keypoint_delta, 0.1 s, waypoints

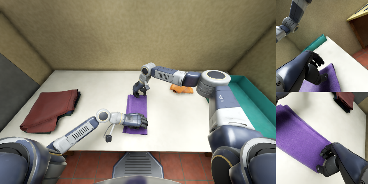R 26 575 417, 34 94 0, -94 34 0, 31, tips 15 25 124, 21 71 125, 4 71 125, -13 71 122, -27 72 109. L 19 573 179, 44 90 -1, -90 44 0, 32, tips 15 -24 124, 21 -71 125, 4 -72 125, -13 -70 121, -27 -73 109. Base. Head 0 52. Camera 620, 0 79 62, 100 0 0

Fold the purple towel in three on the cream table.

R501492500489507500478503501t500497500i500500500m500499500r500501500l500501500 L502492500477505500489509500t500502500i500499500m500500500r500498500l500498500 B500500500 E499500
